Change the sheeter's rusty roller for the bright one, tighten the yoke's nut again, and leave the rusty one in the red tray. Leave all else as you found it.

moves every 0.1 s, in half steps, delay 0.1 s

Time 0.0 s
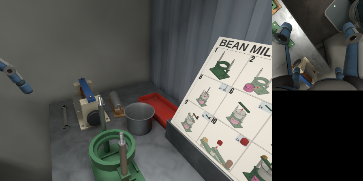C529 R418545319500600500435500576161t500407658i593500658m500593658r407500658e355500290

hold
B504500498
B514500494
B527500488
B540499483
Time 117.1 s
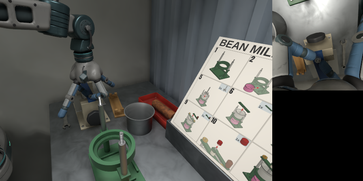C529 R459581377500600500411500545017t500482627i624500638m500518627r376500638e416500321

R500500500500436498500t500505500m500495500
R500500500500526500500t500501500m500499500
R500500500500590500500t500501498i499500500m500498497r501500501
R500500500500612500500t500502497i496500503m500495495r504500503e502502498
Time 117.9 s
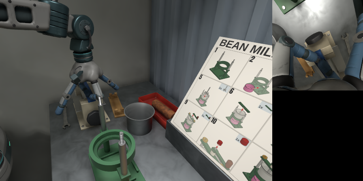C529 R459581377500600500439500579008t500487626i618500643m500514627r382500643e416500321

R500498500500614500500i493500505r507500505
R500500500500612502500i493500505r507500505
R500500500502612500500t500502499i498500501m500497498r502500501
R500500500500614500500t500500501i504500497m500500501r496500497
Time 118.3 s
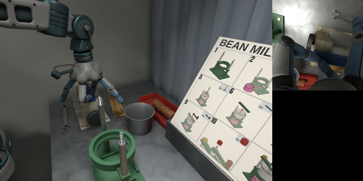C529 R459581377500600500518500598008t500487626i610500649m500514627r390500649e416500322

R500498500500564500500t500498500m500502500
R500500500500474500500t500496499m500503499
R500500500500410500500t500497499m500503499
R500500500500388500500e509504493
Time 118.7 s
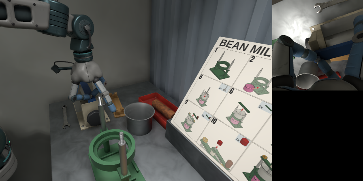C529 R459581377500600500553500584013t500484627i613500646m500516627r387500647e415500322

R500500500500386500500i503500498r497500498
R500500498500386500500i505500496r495500496
R500500502500386500500i506500496r494500495
R500500502500386500500t500499501i505500496r494500495
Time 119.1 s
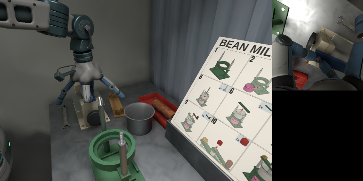C529 R459581377500600500474500597016t500483627i616500644m500518627r384500645e416500321

R500500498500386500500i505500497m500501501r495500496
R500500500500388500500i504500497r496500497
R500500500500388500500t500505500i503500497m500496500r497500498
R500500500500388500500m500495500
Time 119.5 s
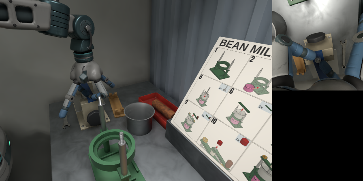C529 R459581377500600500411500545018t500482627i622500640m500518627r377500639e417500321

Rt500505500m500495500
R500500500500524498500t500503500m500501500
R500500500500590498500t500501499m500498498r501500501
R500500500500614500500t500502497i496500503m500495496r504500503
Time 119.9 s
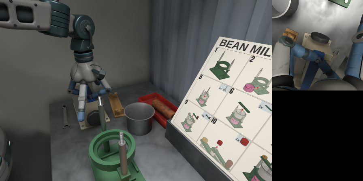C529 R459581377500600500400500508010t500486628i624500638m500515628r376500638e417500321

R498500500500616500500t500503496i493500506m500493494r507500506
R498500500500614500500r507500506
R500500500500614500500t500504497i493500505r507500505e502504500
R500500500500612502500i493500505m500494496r507500505
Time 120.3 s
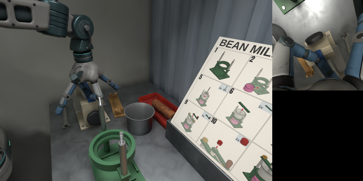C529 R459581377500600500439500579008t500487627i618500643m500514627r382500643e416500321

R500498500500612500500i493500505r507500505
R500498500500614500500i493500505r507500505
R500500500500614500500t500502499i498500501m500497498r502500501
R500500500500612500500t500500499i504500497m500500499r496500497
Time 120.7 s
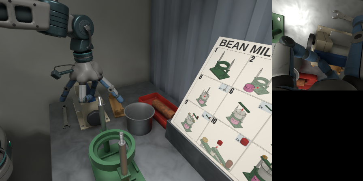C529 R459581377500600500518500598008t500487627i611500649m500514627r390500649e416500321

Rt500498500m500502500
R500500500502474500500t500496499m500504499
R500500500500408502500
R500500500500388500500t500498500
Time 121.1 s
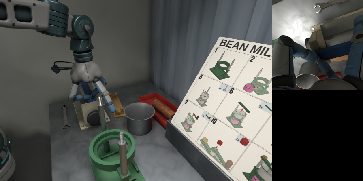C529 R459581377500600500554500584013t500485627i614500646m500516627r387500647e415500322

R500500500500386500500i505500496m500501500r495500496
R500500500500386500500t500499501i507500494r493500494
R500500500500386500500i508500494m500500501r492500494
R500500500500388500500r494500495
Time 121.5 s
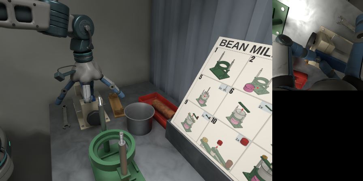C529 R459581377500600500473500596017t500482627i618500643m500518627r383500643e416500321

R500498500500388500500i503500497
R500500500500386500500
R500500502500386498500t500505500i501500499m500495500r499500499
R500500500500388498500
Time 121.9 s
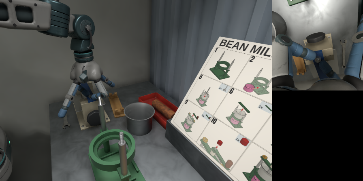C529 R459581377499600500411499545017t500482627i624500639m500518627r376500639e416500321

Rt500505500m500495500
R500500500500526500500t500500499m500500499
R500500500500590500500t500501498i499500501m500498497r501500501
R500500500500612500500t500502497i496500504m500495495r504500504e502502498
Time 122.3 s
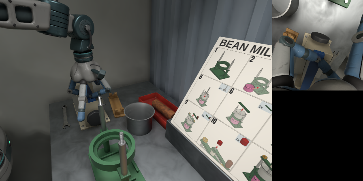C529 R459581377500600500400500508010t500486628i624500638m500515628r376500638e416500321

R500500500500614500500t500504497i493500506m500493495r507500506
R500500498500614500500i493500506m500494496r507500506
R500500500500614500500i493500506r507500506
R500500500500614500500i493500505r507500505
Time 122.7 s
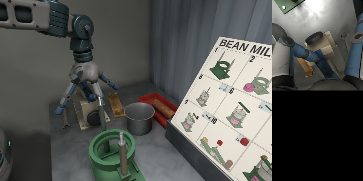C529 R459581377500600500439500579008t500487626i618500643m500513626r382500643e416500321

R500500500500614500500i493500505r507500505
R500502500500614502500t500501500m500498499
R500502500502612502500i500500501m500499500r500500501
R500502500500612500500t500500501i503500498m500501500r497500498
